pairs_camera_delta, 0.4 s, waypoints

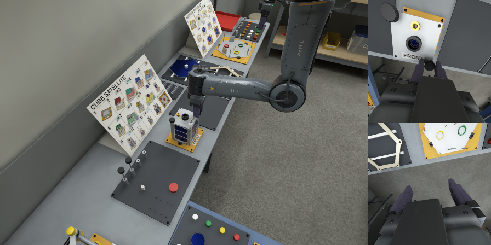R 463 -583 1264, 0 65 76, 42 -69 59, 94. L 63 -49 974, 0 65 76, 39 -70 59, 30. Base. Camera 862, 0 -65 -76

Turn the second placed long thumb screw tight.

R: position x=+0 y=+0 z=+0 | L: position x=+0 y=+1 z=+0 rotation rx=+0.2 ry=-31.1 rz=-36.5 | base forward=+0 left=+0 turn_left=+0.0
